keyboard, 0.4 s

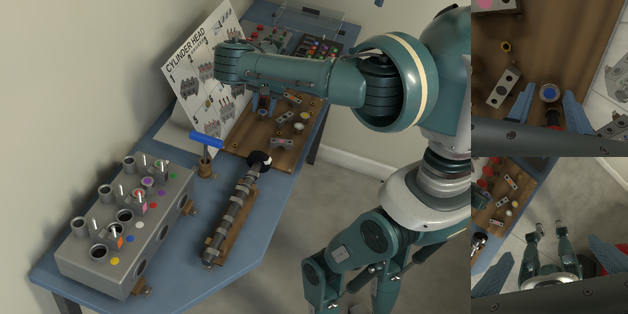R 442 526 1090, 0 100 0, 88 0 47, 110. L 148 907 1084, 0 100 0, -92 0 38, 41. Base. Camera 942, 5 72 69, 100 -7 0

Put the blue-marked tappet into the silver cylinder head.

L> f5
